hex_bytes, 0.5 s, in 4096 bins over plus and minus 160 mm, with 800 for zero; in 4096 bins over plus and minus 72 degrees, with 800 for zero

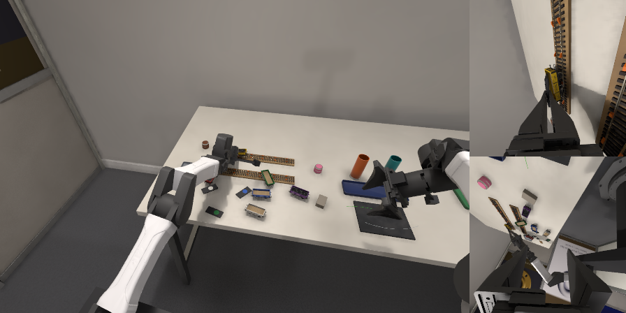R 377 528 413, -69 67 28, -13 26 -96, 75. L 11 660 789, 9 44 89, -11 90 -43, 6. Camera 714, 0 66 75, 100 0 0

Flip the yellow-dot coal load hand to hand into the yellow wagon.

8008008018008008000078007D88568047F17E9FFF
